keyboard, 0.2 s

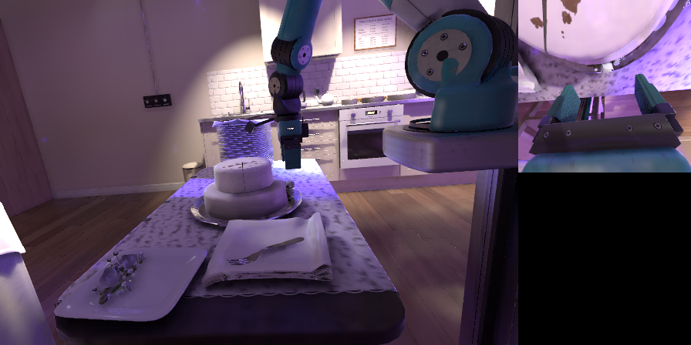R 69 153 699, 0 100 0, 0 0 100, 88. Camera 266, -2 25 97, 100 9 0

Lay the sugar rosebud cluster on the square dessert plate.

> d1 f19
